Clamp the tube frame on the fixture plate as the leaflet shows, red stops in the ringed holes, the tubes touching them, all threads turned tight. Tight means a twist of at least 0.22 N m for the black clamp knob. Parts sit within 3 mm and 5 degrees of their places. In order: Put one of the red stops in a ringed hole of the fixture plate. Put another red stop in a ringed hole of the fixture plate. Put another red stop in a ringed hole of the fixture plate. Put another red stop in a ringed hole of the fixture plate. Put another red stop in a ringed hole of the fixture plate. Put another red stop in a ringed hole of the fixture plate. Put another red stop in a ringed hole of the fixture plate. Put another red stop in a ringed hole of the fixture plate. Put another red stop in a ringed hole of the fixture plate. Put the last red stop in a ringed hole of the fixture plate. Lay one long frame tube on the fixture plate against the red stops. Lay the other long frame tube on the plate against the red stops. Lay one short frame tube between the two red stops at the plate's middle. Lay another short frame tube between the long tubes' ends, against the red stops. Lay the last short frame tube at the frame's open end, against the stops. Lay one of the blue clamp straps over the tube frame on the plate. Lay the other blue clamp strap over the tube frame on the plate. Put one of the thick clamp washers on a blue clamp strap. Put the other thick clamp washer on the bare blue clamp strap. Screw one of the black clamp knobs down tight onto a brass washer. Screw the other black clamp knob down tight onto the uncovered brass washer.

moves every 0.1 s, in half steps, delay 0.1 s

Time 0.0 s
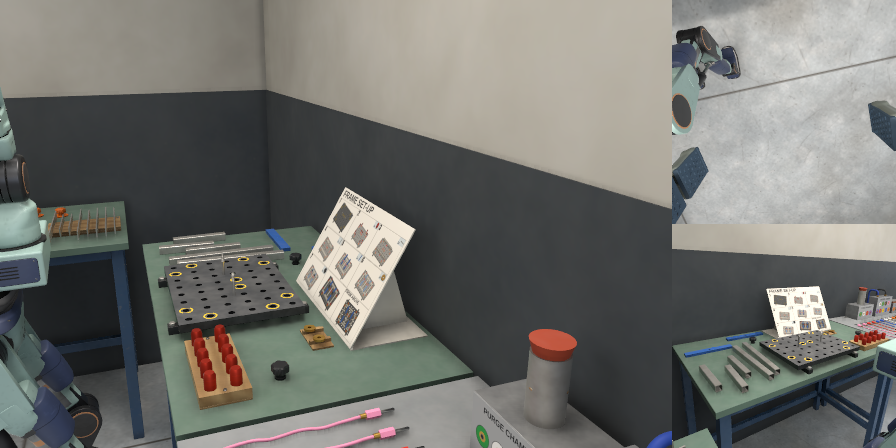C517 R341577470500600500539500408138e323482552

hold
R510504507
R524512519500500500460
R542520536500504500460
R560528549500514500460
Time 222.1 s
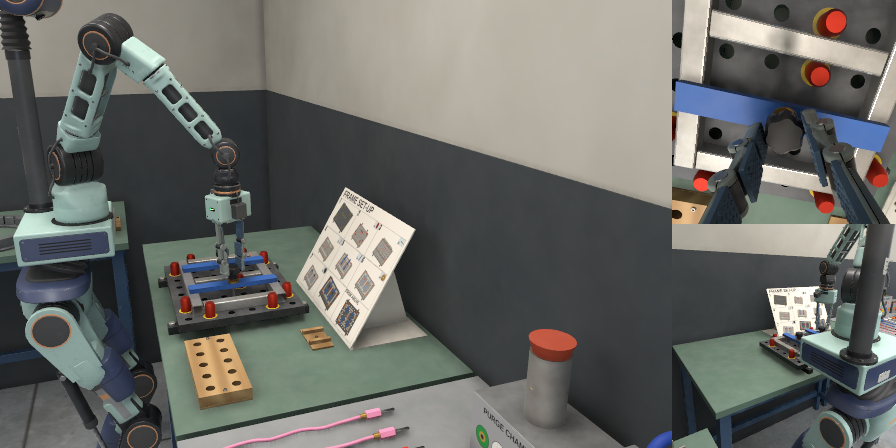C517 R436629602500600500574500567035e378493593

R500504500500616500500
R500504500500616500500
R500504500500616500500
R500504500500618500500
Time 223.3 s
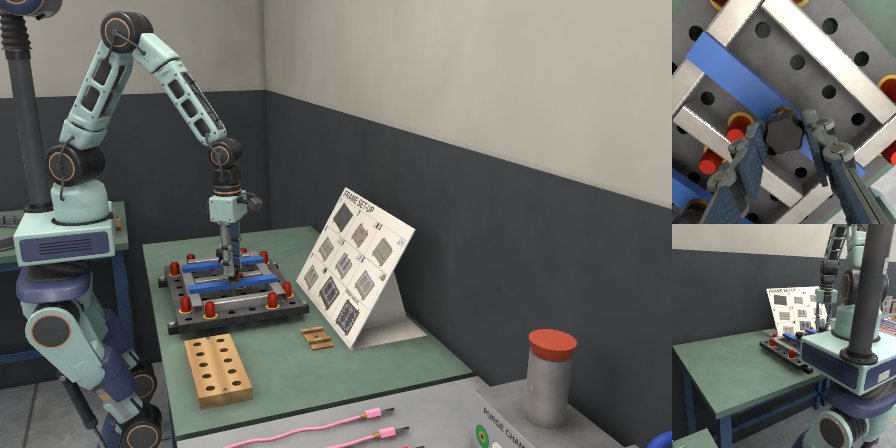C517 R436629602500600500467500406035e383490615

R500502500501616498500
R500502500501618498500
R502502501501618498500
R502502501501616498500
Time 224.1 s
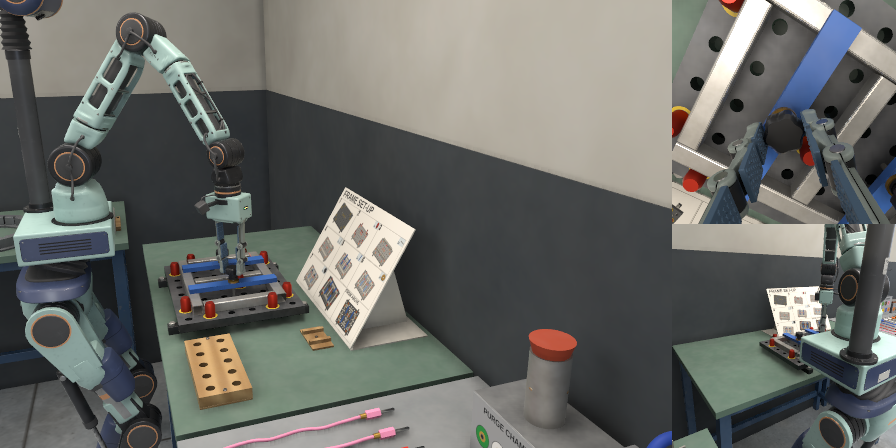C517 R436629602500600500414500551035e387492629

R502502501498608499500
R502502501498566499500
hold
hold
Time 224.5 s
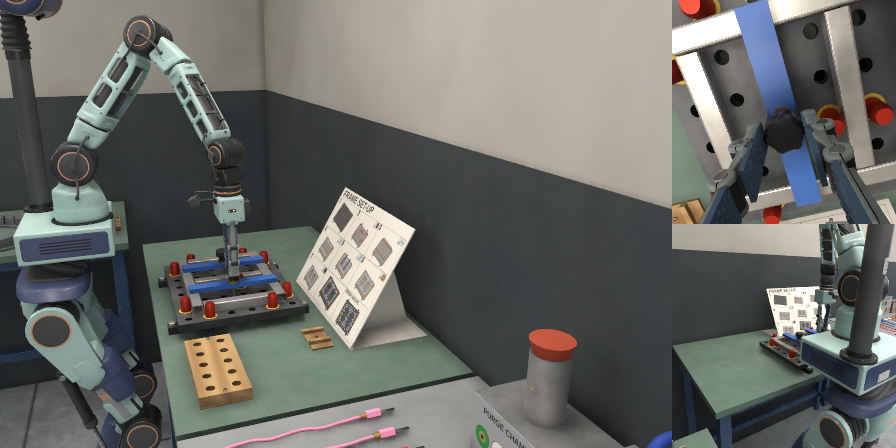C517 R436629602500600500469500595035e388494636

hold
R502502501500500500511
hold
R502502501
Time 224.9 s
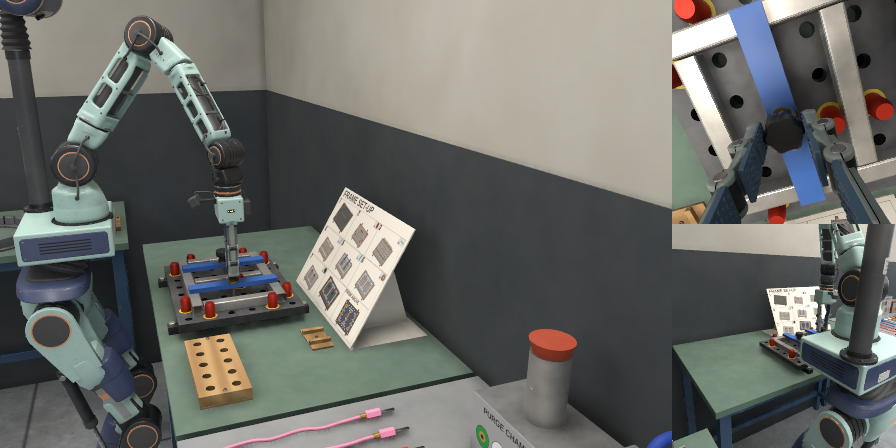C517 R436629602500600500471500596036e388494636

hold
R500500500498474499500
R500500500498426499500
R500500500500394500500
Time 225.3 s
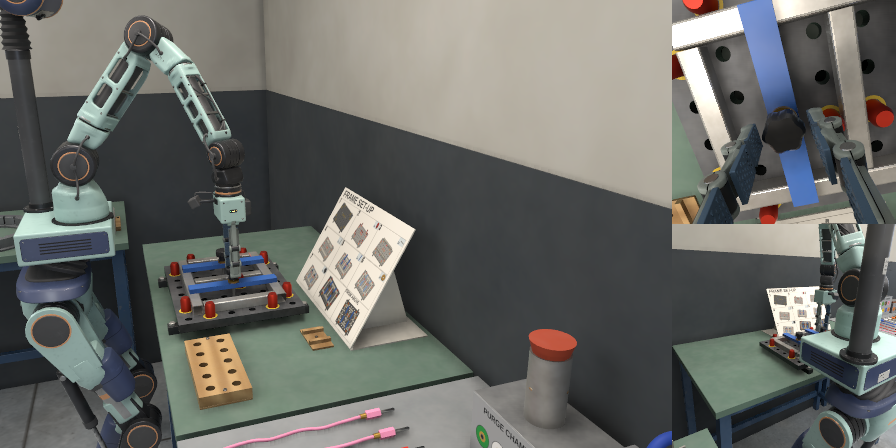C517 R437629602500600499456501590046e388494635

R498500499500386500500
R500500500500384500500e488492458
R500500500500386500500
R501498498500384500500
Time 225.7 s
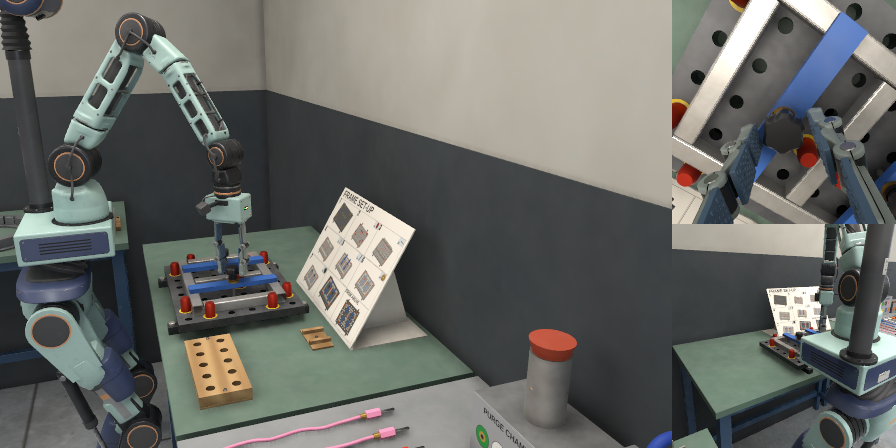C517 R436629602500600500403500523046e386492627

R500500500499386502500
R500500500499384502500
R500500500500384500500
R500500500500386500500
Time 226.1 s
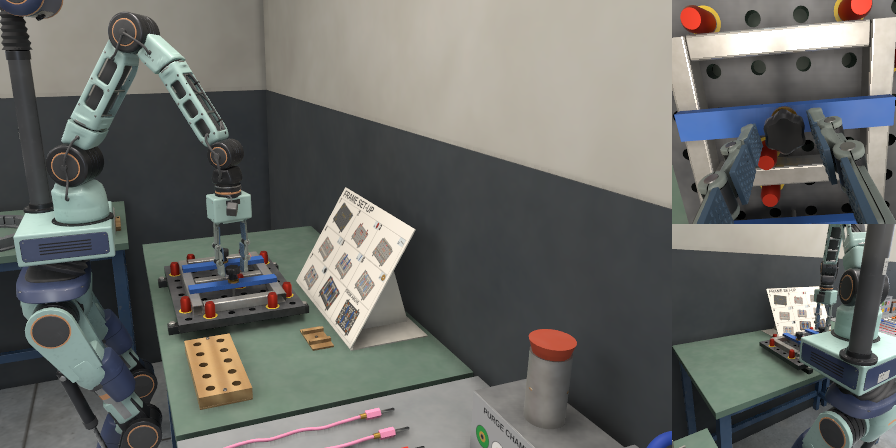C517 R437629602500600499420500440046e384491620

R500500500500386500500
R500500500500384500500
R498500499499384502500
R500500500499384502500
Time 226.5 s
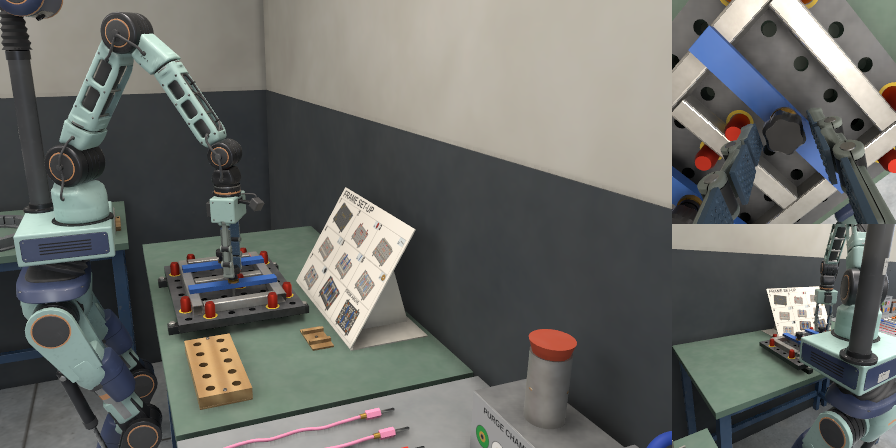C517 R436629602500600500496500400046e383490614

R502502501500386500500
R500502500500386500500
R498500499500386500500
R498500499500386500500e492506460
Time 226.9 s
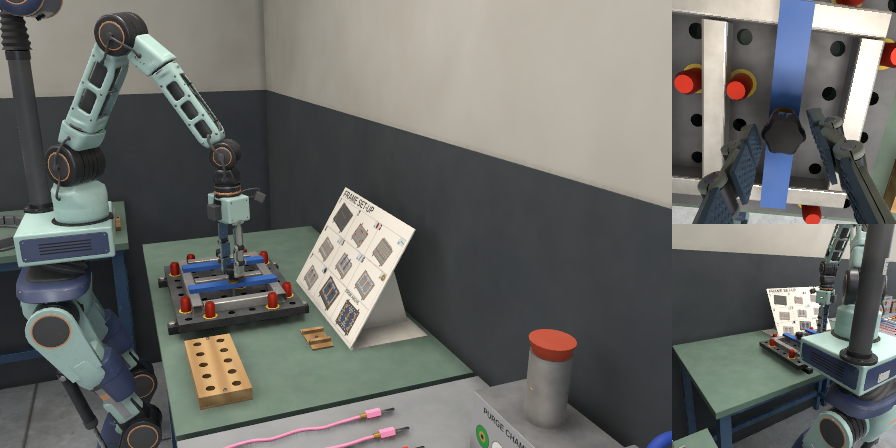C517 R437629602500600500575499433046e382491607

R500500500499384502500
R500500500499386502500
R500500500500386500500
R498500499500384500500
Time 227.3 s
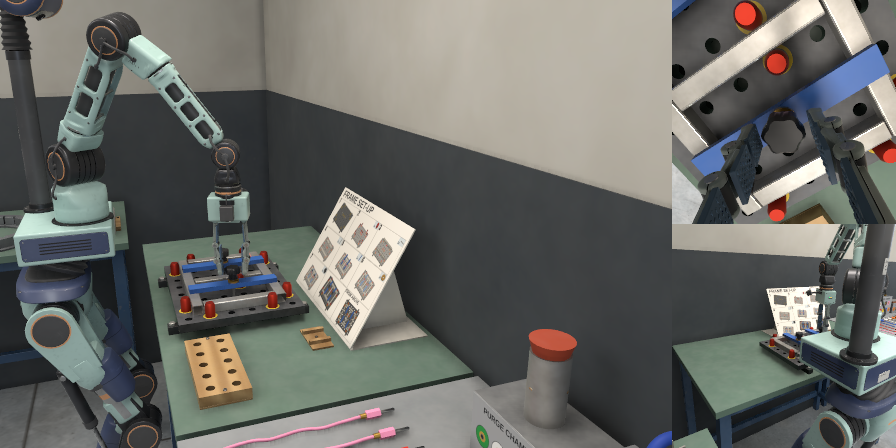C517 R437629602500600499599500515046e380492599

R500500500500384500500
R500502500500412500500
R500502500500458500500
R500500500
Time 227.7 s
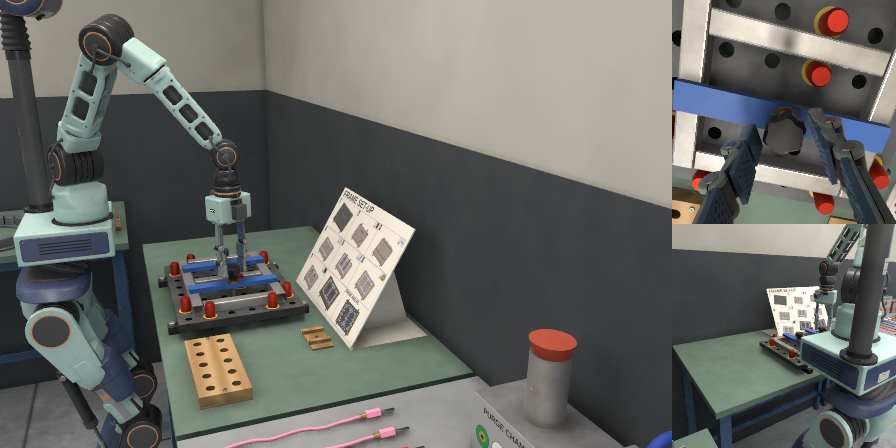C517 R436629602500600500564500577046e378494592

hold
hold
R500500500500502500460
R500500500500500500460
